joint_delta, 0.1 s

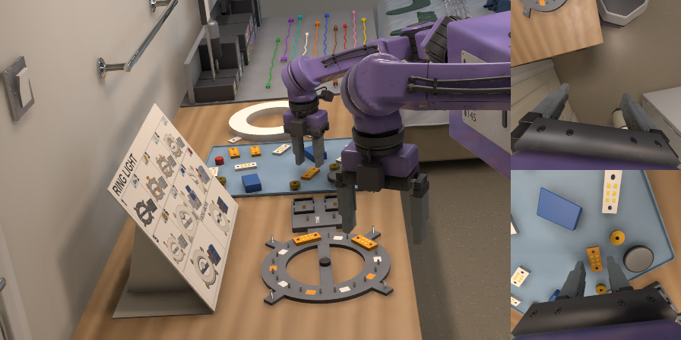R joints 131 112 44 123 -69 -112 9, 346 -450 45, 0 1 -100, -70 72 0, 40. L joints 152 57 40 102 84 110 -139, 472 328 281, 0 0 -100, -72 69 0, 94. Torso joints 651. Base. Camera 855 1316 868, -19 -89 -41, -96 26 -12

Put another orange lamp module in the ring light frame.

R502498480493479523487500 B500500500
